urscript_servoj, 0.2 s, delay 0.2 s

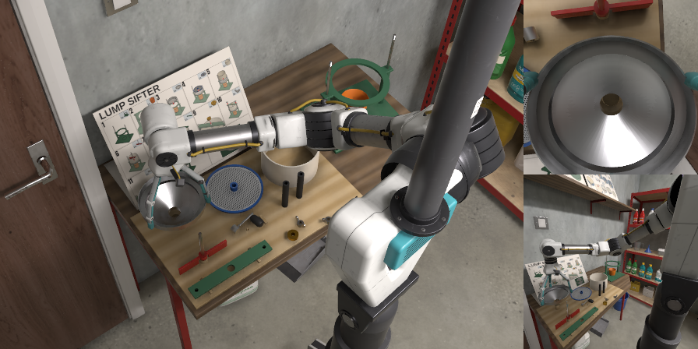R joints 53 4 -70 74 50 -93 14, 583 75 128, 0 1 -100, 67 74 0, 168, tips 0 -90 200, 78 46 200, -78 46 200. Torso joints 518. Base. Camera -273 545 1543, 44 -40 -81, -67 -74 0
servoj([0.9172, 0.0694, -1.2204, 1.2918, 0.8683, -1.6217, 0.2473])
rq_move(10)
set_thumb([0.000, -0.090, 0.200])
set_index([0.078, 0.046, 0.200])
set_middle([-0.078, 0.046, 0.200])
set_torso([0.518])
set_base([0.000, 0.000, 0.0000])

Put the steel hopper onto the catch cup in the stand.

servoj([0.9408, 0.2368, -1.1098, 1.5612, 0.9439, -1.7979, 0.2684])
rq_move(32)
set_thumb([0.000, -0.047, 0.206])
set_index([0.021, 0.011, 0.203])
set_middle([-0.021, 0.011, 0.203])
